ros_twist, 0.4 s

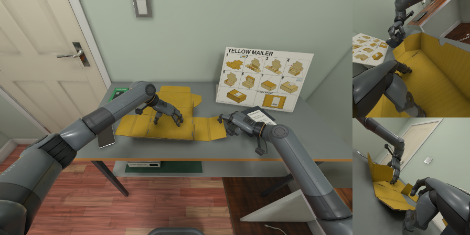R 551 -225 45, 42 44 -79, 54 58 61, 23, tips 18 20 107, 26 74 109, 6 44 75, -13 40 67. L 597 43 14, 3 -1 -100, 3 100 -1, 96, tips 17 13 121, 29 -105 124, 6 -119 122, -18 -107 121. Base. Head 0 47. Camera 124 -3 556, 69 0 -73, 0 -100 0

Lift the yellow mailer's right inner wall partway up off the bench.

right_twist: {linear: {x: -0.007, y: 0.028, z: 0.037}, angular: {x: 0.05, y: -0.03, z: 0.00}}
right_gripper: {position: 0.021}
right_thumb: {thumb_x: -0.003, thumb_y: -0.002, thumb_z: 0.003}
right_index: {index_x: 0.000, index_y: 0.000, index_z: 0.000}
right_middle: {middle_x: 0.000, middle_y: 0.000, middle_z: 0.000}
right_ring: {ring_x: 0.000, ring_y: 0.000, ring_z: 0.000}
left_twist: {linear: {x: 0.000, y: 0.001, z: -0.003}, angular: {x: 0.00, y: 0.00, z: 0.00}}
left_gripper: {position: 0.092}
left_thumb: {thumb_x: 0.000, thumb_y: 0.000, thumb_z: 0.000}
left_index: {index_x: 0.000, index_y: 0.000, index_z: 0.000}
left_middle: {middle_x: 0.000, middle_y: 0.026, middle_z: -0.002}
left_ring: {ring_x: 0.000, ring_y: 0.000, ring_z: 0.000}
cmd_vel: {linear: {x: 0.000, y: 0.000}, angular: {z: -0.002}}
head: {pan: 0.00, tilt: 0.00}
